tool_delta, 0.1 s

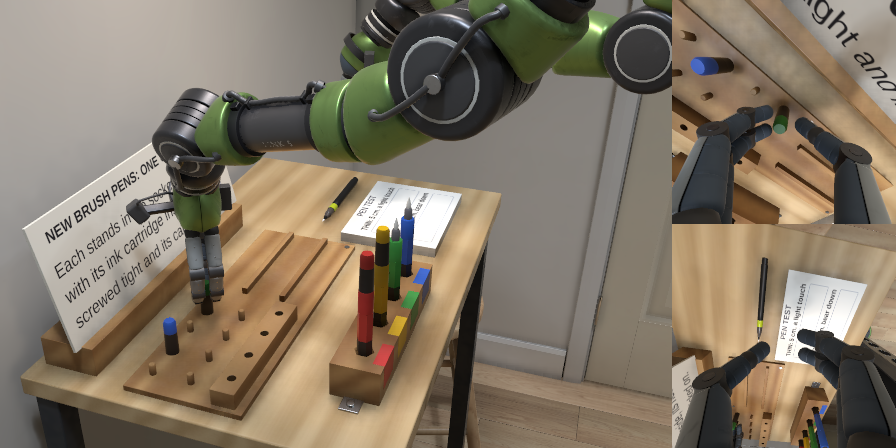R 55 446 1157, 0 100 -1, 100 0 -8, 30, tips 0 -24 145, 12 23 147, -12 23 146. L -166 544 850, 2 100 -8, -27 8 96, 24, tips 0 21 145, 12 -20 147, -12 -20 147. Base. Camera 585, 0 47 88, 100 -1 0

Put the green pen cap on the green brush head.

R500500500500500500501t500500500i500501500m500500500 L500500500500500500492t500495500i500505500m500505500 B500500500
